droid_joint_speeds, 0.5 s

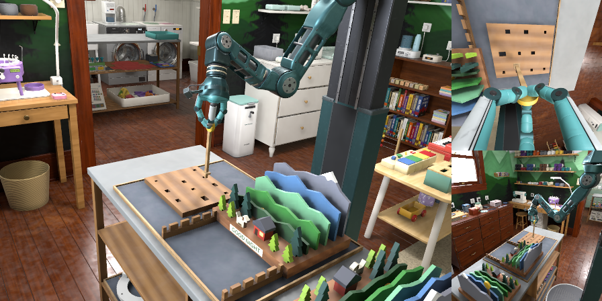R joints 11 24 100 27 -108 120, 511 -67 252, -2 -21 -98, -50 -84 19, 3, tips 0 -6 148, 6 4 148, -14 8 152. Torso joints 814. Base. Camera 1149 875 645, -56 -74 -39, -81 58 6

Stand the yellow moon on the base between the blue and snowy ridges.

[-0.42, -0.49, 0.81, -0.12, -0.14, 0.47, 0.89, 0.000, 0.000, 0.000, 0.000, 0.000, 0.000, 0.000, 0.000, 0.000, 0.000, 0.000, 0.000, 0.000]
